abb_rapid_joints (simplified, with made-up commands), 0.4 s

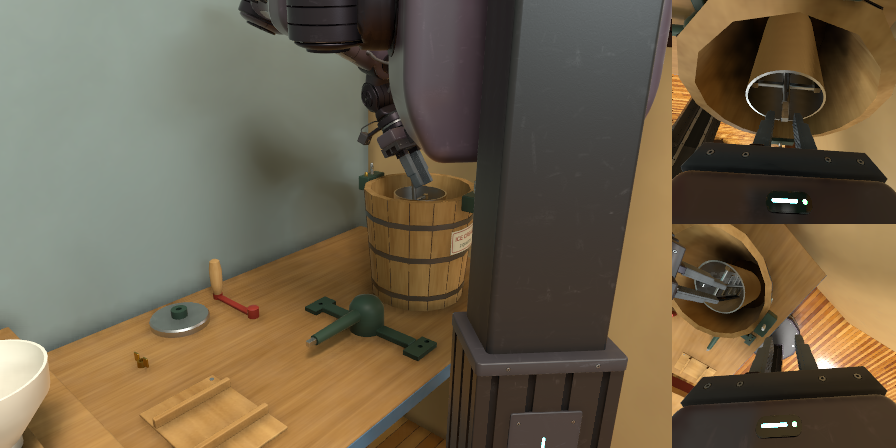R joints 124 34 -115 120 -72 21 -9, 403 -118 386, 0 0 -100, 4 -100 0, 30. L joints 96 21 -117 79 -55 40 22, 472 23 266, -36 -40 -84, 74 -67 0, 26. Torso joints 784. Base. Camera -641 237 573, 94 -2 -34, -3 -100 -2
T_ROB_R: MoveAbsJ [123.7,33.9,-114.7,120.1,-72.2,21.4,-8.7], v10, fine, tool0;
T_ROB_R: g_MoveTo 30.3;
T_ROB_L: MoveAbsJ [95.7,21.3,-116.6,79.4,-55.0,40.4,21.5], v10, fine, tool0;
T_ROB_L: g_MoveTo 26.3;
Set_torso [784.0];
Set_base [0.0,0.0,0.0];

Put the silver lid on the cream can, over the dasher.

T_ROB_R: MoveAbsJ [123.7,33.9,-114.6,120.1,-72.2,21.4,-8.7], v10, fine, tool0;
T_ROB_L: MoveAbsJ [99.5,23.5,-116.1,80.5,-58.7,42.7,22.3], v100, fine, tool0;
T_ROB_L: g_MoveTo 56.3;
Set_base [0.0,-0.1,0.0];
